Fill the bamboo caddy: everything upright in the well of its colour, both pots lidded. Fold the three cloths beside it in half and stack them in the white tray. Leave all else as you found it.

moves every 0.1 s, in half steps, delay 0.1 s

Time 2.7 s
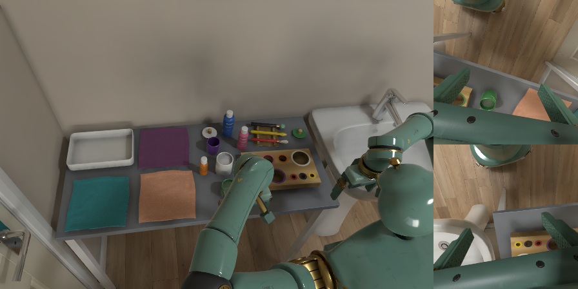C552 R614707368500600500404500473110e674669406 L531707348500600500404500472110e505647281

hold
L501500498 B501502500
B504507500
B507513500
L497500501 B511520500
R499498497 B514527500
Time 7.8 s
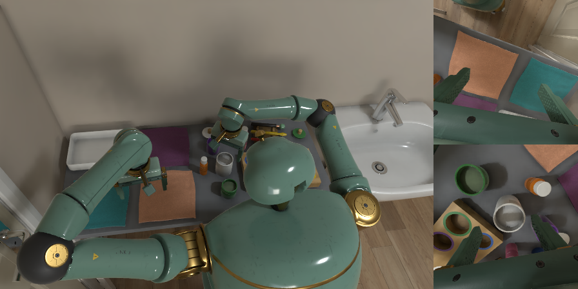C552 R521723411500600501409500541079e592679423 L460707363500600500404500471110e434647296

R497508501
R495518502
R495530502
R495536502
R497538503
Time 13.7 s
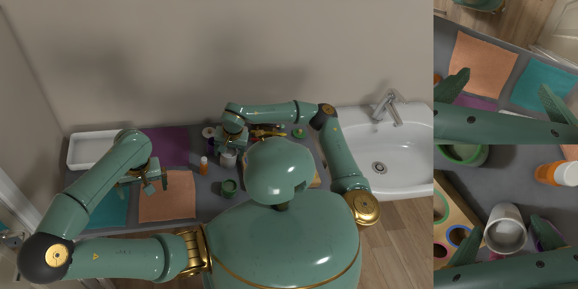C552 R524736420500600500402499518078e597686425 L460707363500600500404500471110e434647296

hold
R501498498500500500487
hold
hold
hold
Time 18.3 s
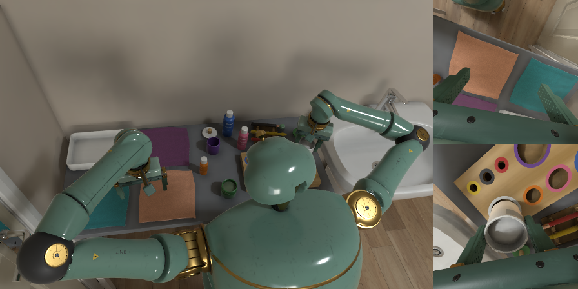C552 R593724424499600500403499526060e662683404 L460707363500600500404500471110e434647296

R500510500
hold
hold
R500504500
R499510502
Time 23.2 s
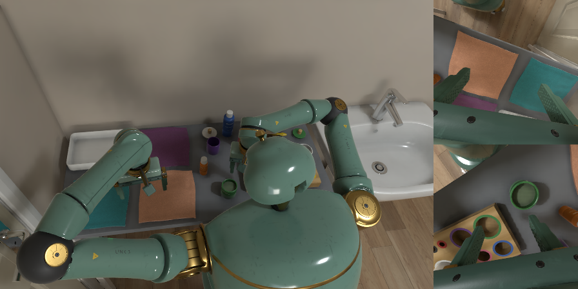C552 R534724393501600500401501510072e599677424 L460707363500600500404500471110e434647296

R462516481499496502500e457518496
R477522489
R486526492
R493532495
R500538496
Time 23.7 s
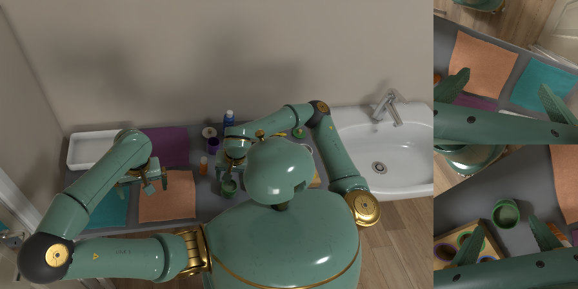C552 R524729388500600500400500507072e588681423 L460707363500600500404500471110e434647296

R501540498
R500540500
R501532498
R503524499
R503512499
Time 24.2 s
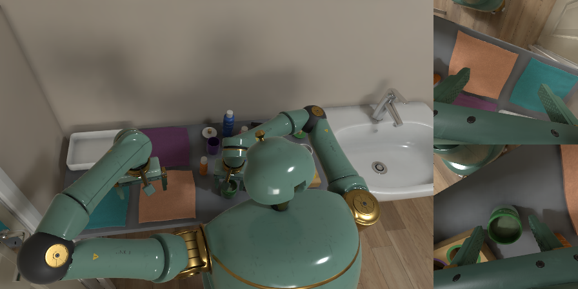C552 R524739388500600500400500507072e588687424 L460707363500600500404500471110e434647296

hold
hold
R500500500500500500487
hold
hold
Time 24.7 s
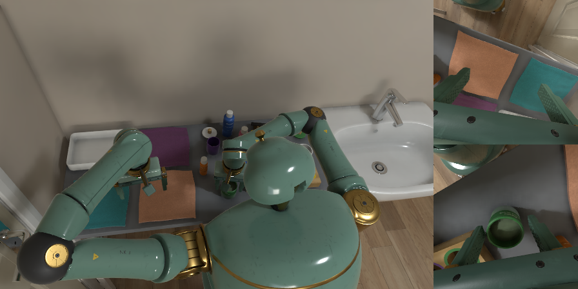C552 R524741388500600500400500507059e588688424 L460707363500600500404500471110e434647296

R501498498
R501498498500500500492
hold
hold
hold
R500488500
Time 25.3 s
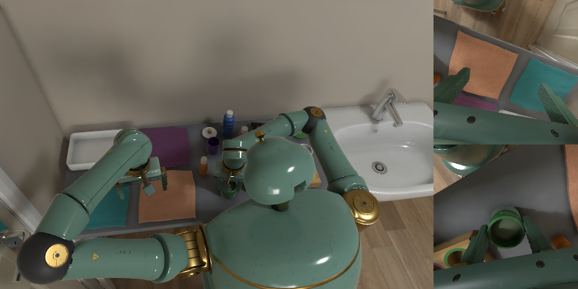C552 R524741388500600500400500507054e588688424 L460707363500600500404500471110e434647296

R500476500
R501462498
R502452501
R513450505
R525456512
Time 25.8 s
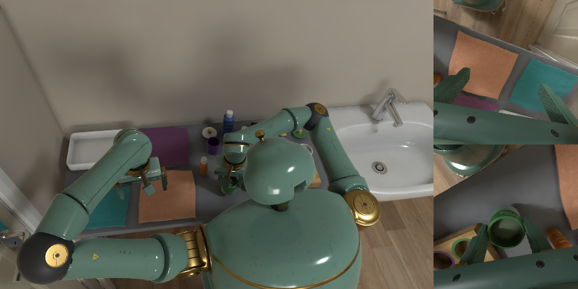C552 R525732388500600500400500507054e588683423 L460707363500600500404500471110e434647296

R548474521e551490507
R564490530e569500510
R571498533e578504510
R571498533e579504506
R562498527
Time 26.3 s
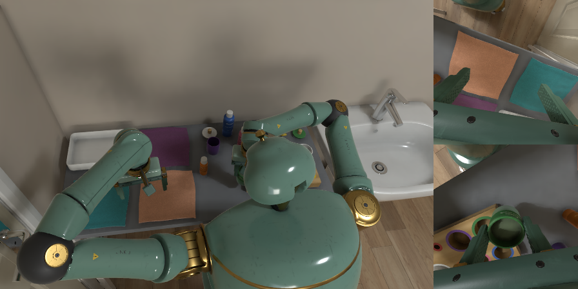C552 R539728395499600500400499507054e603681425 L460707363500600500404500471110e434647296

R553500523
R538504517
R524510510
R509514504
R502516501
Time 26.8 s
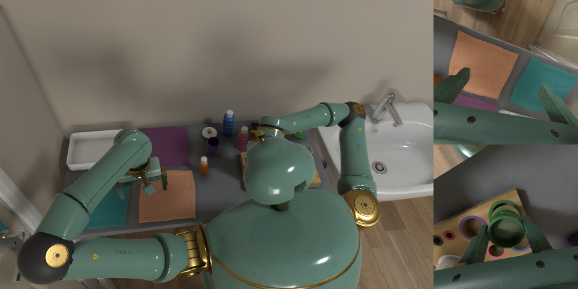C552 R550729400500600500400500507054e618682425 L460707363500600500404500471110e434647295

R501510498
hold
hold
hold
R500504500
R502510501
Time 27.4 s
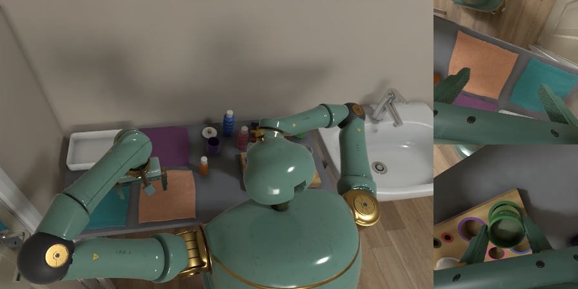C552 R550731400500600500400500507054e618683425 L460707363500600500404500471110e434647296

R503512499
R501512498
R501516498
R501518498
R501518498
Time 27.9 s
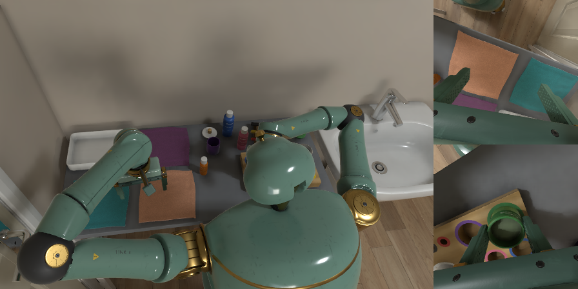C552 R550735400500600500400500507054e618686425 L460707363500600500404500471110e434647296

R500518500
hold
R501502498
R501498498
hold
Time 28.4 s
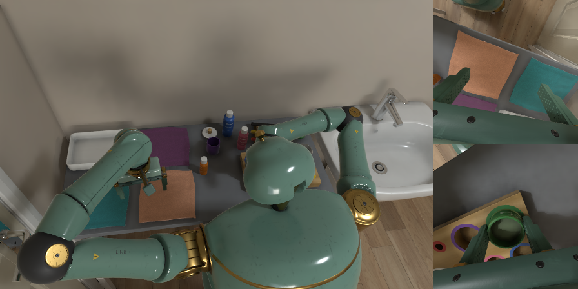C552 R550738401500600500400500507054e618688426 L460707363500600500404500471110e434647296

R500498500500500500512
hold
hold
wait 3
R501490498
R500478500
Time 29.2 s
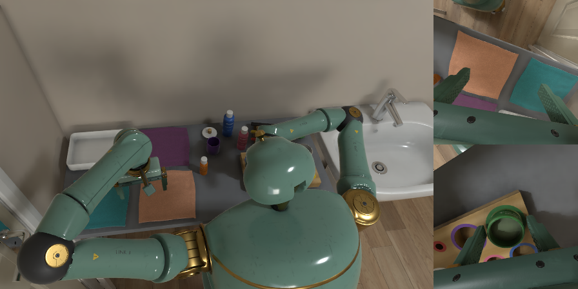C552 R550738401500600500400500507066e618688426 L460707363500600500404500471110e434647296

R500462500
R497454501
R490452509
R477458519500502500500
R461474532500506500500
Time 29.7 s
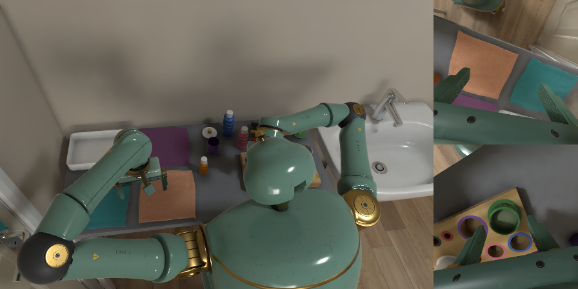C552 R550730401500600500400500507066e618681425 L460707363500600500404500471110e434647296

R448490544500508500500
R443498551500508500500
R441498552502508501500
R441500552502510501500
R439500551502510501500
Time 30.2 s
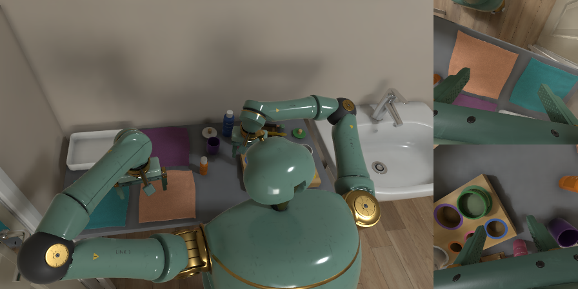C552 R536725413500600499401500514066e607678425 L460707363500600500404500471110e434647296

R441500552502508501500
R441498552502508501500
R441498552502508501500
R441500550504508501500e438506488
R451506543504508501500
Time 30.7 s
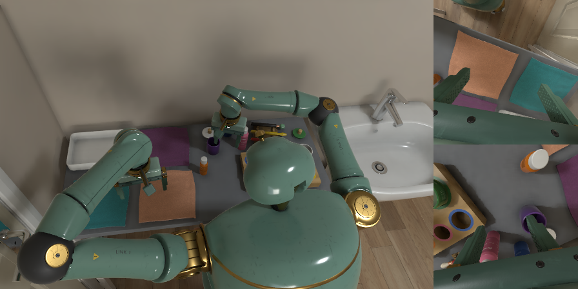C552 R520725426501600499402501522066e592677423 L460707363500600500404500471110e434647296

R461510532502508501500
R474516522
R484524513
R493532506
R497536501
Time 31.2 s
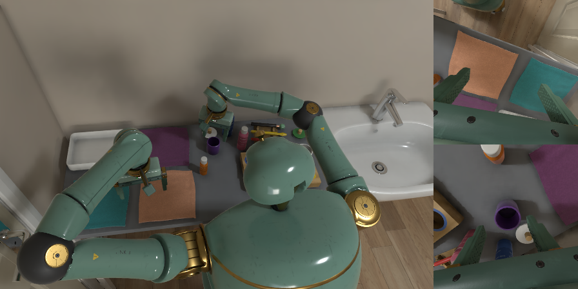C552 R510729434500600500404501527066e581680420 L460707363500600500404500471110e434647296

R500538500
R500538500
R501532498
R501524498
hold
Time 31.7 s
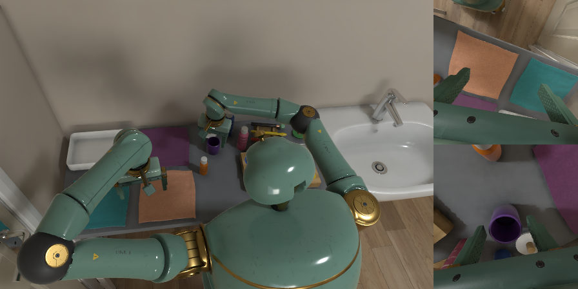C552 R510739435500600500404500527066e581685421 L460707363500600500404500471110e434647296

R501502498
hold
hold
R500500500500500500489
hold
R501498498
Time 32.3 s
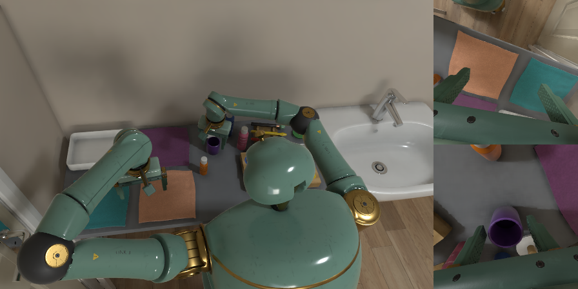C552 R510740435500600500404500527057e581686422 L460707363500600500404500471110e434647296

hold
hold
R500500500500500500492
hold
R501500498
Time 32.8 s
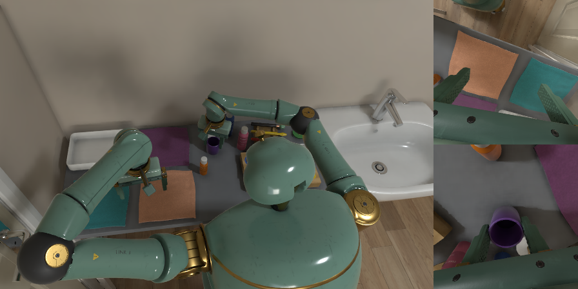C552 R510740434500600500404500527049e581686422 L460707363500600500404500471110e434647296

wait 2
R501490498
R501476498
R500462500
R500450500
R503440499
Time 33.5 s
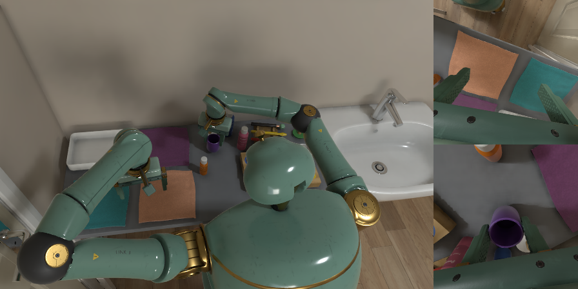C552 R510735434500600500404500526049e581684421 L460707363500600500404500471110e434647296

R508434497
R524448488
R541466478
R558484469e562498516
R567494462
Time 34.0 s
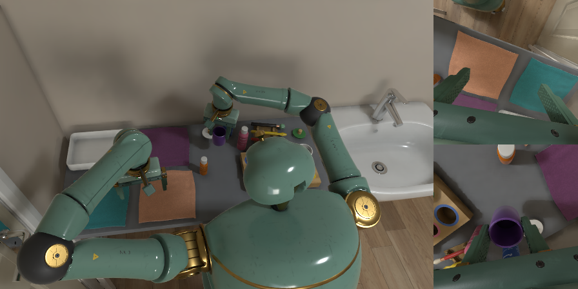C552 R516722431500600501404500526049e586675421 L460707363500600500404500471110e434647296

R569500461
R572500460
R572500460
R572500460
R570500459498500499500
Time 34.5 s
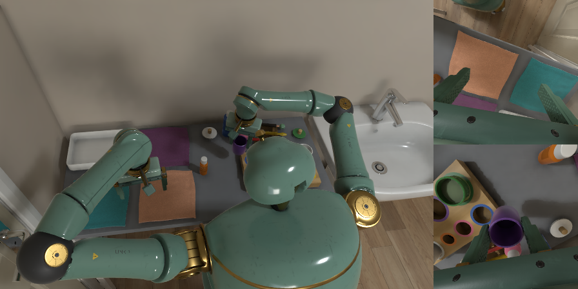C552 R535722421500600501404499526049e605676424 L460707363500600500404500471110e434647296

R571500462
R571500462
R572500460
R570500459
R568498460498500499500
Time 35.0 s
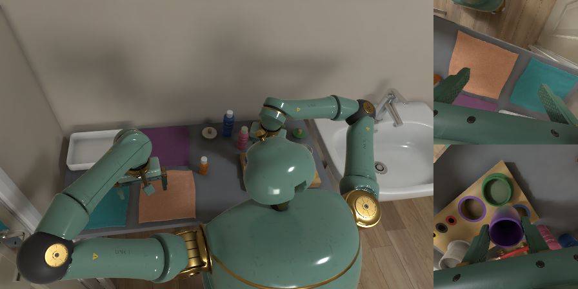C552 R553722411500600501404499526049e623677423 L460707363500600500404500471110e434647296

R562500464
R552502471
R538506481e533516492
R525512486
R513516490
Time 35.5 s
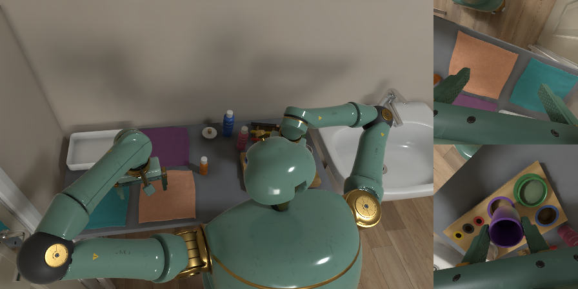C552 R567723404500600501404499526049e637680419 L460707363500600500404500471110e434647296

R507518494
R503522497
R503524499
R501524498
R501520498
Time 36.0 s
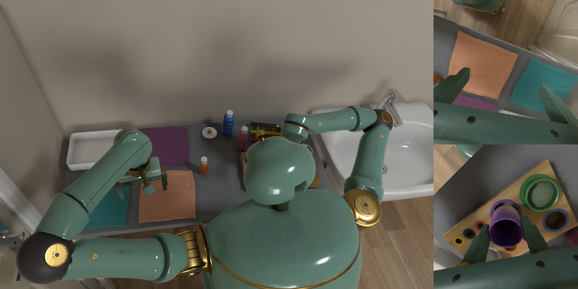C552 R568729403500600500404500526049e639683419 L460707363500600500404500471110e434647296

R501510498
hold
R500500500
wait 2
R501498498
R501500498
R501506498
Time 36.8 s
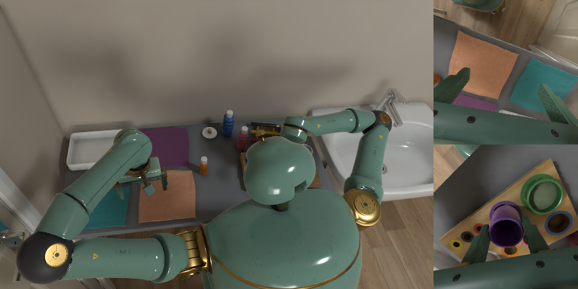C552 R568731403500600500404500526049e639685420 L460707363500600500404500471110e434647296

R502512501
R502512501
R501514498
R499518497
R501520498
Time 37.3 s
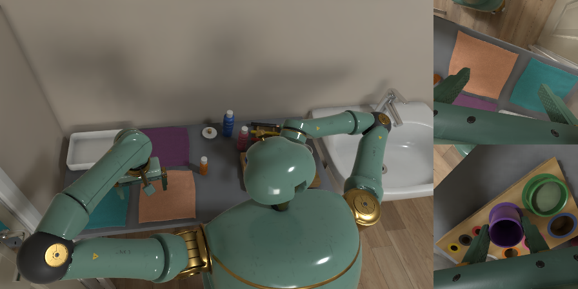C552 R568734403500600500404500526049e639687420 L460707363500600500404500471110e434647296

R501520498
R501514498
hold
hold
hold
R500500500500500500511
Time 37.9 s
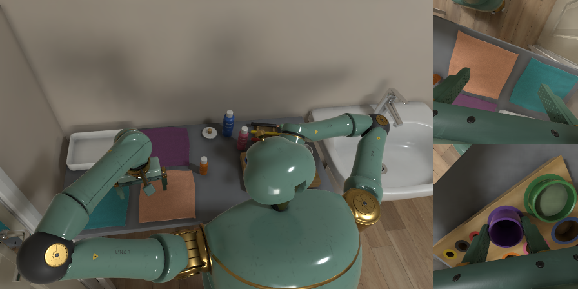C552 R568738403500600500404500526049e639689420 L460707363500600500404500471110e434647296

hold
hold
hold
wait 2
R501488498
R501478498
